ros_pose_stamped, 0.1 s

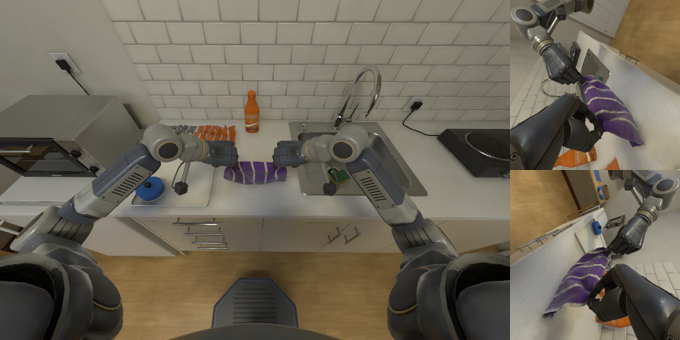R 486 -93 1096, 52 0 -85, 0 100 0, 0, tips 16 40 123, 17 54 124, 7 45 63, -10 43 56, -22 42 51. L 487 88 1097, 53 -1 -85, 1 100 -1, 0, tips 16 -40 122, 17 -55 124, 7 -45 63, -10 -43 56, -22 -41 51. Base. Head 0 52. Camera 109 0 1540, 62 0 -78, 0 -100 0
right_pose: {position: {x: 0.4856, y: -0.0928, z: 1.0963}, orientation: {x: 0.002, y: 0.962, z: 0.001, w: 0.273}}
right_gripper: {position: 0.0000}
right_thumb: {thumb_x: 0.0159, thumb_y: 0.0399, thumb_z: 0.1228}
right_index: {index_x: 0.0167, index_y: 0.0544, index_z: 0.1238}
right_middle: {middle_x: 0.0066, middle_y: 0.0451, middle_z: 0.0629}
right_ring: {ring_x: -0.0099, ring_y: 0.0427, ring_z: 0.0562}
right_little: {little_x: -0.0220, little_y: 0.0418, little_z: 0.0511}
left_pose: {position: {x: 0.4873, y: 0.0885, z: 1.0966}, orientation: {x: 0.003, y: 0.962, z: -0.004, w: 0.273}}
left_gripper: {position: 0.0000}
left_thumb: {thumb_x: 0.0165, thumb_y: -0.0403, thumb_z: 0.1224}
left_index: {index_x: 0.0174, index_y: -0.0549, index_z: 0.1238}
left_middle: {middle_x: 0.0068, middle_y: -0.0454, middle_z: 0.0628}
left_ring: {ring_x: -0.0105, ring_y: -0.0433, ring_z: 0.0561}
left_little: {little_x: -0.0220, little_y: -0.0414, little_z: 0.0508}
base: {forward: 0.0000, left: 0.0000, turn_left: 0.000}
head: {pan: -0.001, tilt: 0.900}

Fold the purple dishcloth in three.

right_pose: {position: {x: 0.4676, y: -0.0937, z: 1.0848}, orientation: {x: 0.002, y: 0.962, z: 0.001, w: 0.272}}
right_thumb: {thumb_x: 0.0181, thumb_y: 0.0616, thumb_z: 0.1123}
right_index: {index_x: 0.0207, index_y: 0.0326, index_z: 0.1130}
right_middle: {middle_x: 0.0066, middle_y: 0.0452, middle_z: 0.0629}
right_ring: {ring_x: -0.0098, ring_y: 0.0425, ring_z: 0.0566}
right_little: {little_x: -0.0217, little_y: 0.0418, little_z: 0.0510}
left_pose: {position: {x: 0.4693, y: 0.0886, z: 1.0851}, orientation: {x: 0.003, y: 0.962, z: -0.003, w: 0.272}}
left_thumb: {thumb_x: 0.0185, thumb_y: -0.0619, thumb_z: 0.1125}
left_index: {index_x: 0.0205, index_y: -0.0326, index_z: 0.1126}
left_middle: {middle_x: 0.0068, middle_y: -0.0452, middle_z: 0.0630}
left_ring: {ring_x: -0.0107, ring_y: -0.0435, ring_z: 0.0560}
left_little: {little_x: -0.0217, little_y: -0.0414, little_z: 0.0507}
base: {forward: 0.0000, left: 0.0002, turn_left: 0.000}
